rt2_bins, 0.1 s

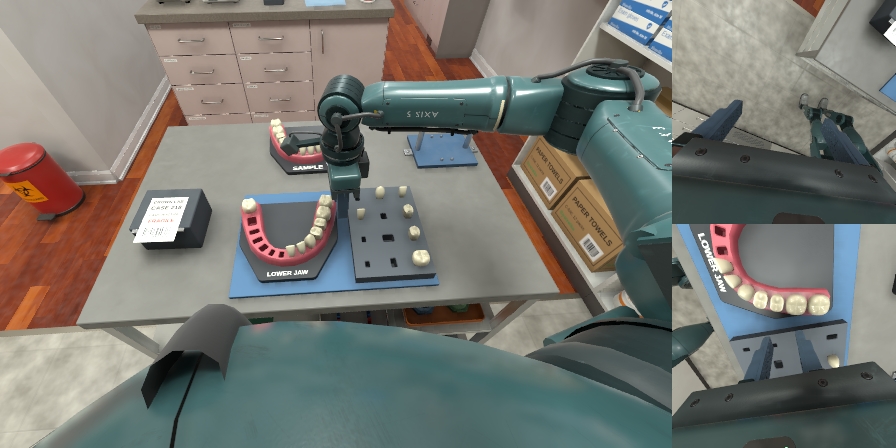R 469 -167 969, -1 0 -100, 98 -22 -1, 33. L 366 443 1153, 0 0 -100, 0 -100 0, 110. Base. Head -20 52. Camera 100 -25 1407, 58 -21 -79, -34 -94 0

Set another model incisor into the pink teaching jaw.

0 131 116 123 128 128 125 180 128 128 128 128 128 128 0 128 128 128 128 128
